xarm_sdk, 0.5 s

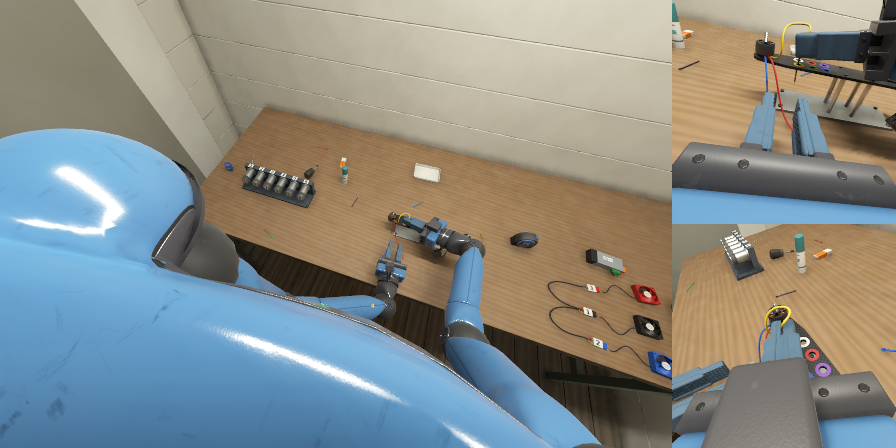R 582 -4 924, 21 95 -24, 98 -22 -1, 1. L 488 -1 878, 98 18 -10, 18 -98 -1, 23. Base. Camera 88 30 1654, 43 23 -87, 47 -88 0
right.set_servo_cartesian([582.4, -4.2, 923.7, -177.2, -75.8, 74.6])
right.set_gripper_position(9)
left.set_servo_cartesian([487.8, -1.3, 877.8, -177.2, -84.0, 7.6])
left.set_gripper_position(209)
base.move(0.0, 0.0, 0.0)

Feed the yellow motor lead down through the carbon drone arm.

right.set_servo_cartesian([582.9, -4.5, 918.0, -177.0, -74.4, 74.4])
right.set_gripper_position(0)
left.set_servo_cartesian([559.6, -13.3, 875.2, -179.2, -86.2, 15.3])
base.move(0.1, 0.1, 0.0)
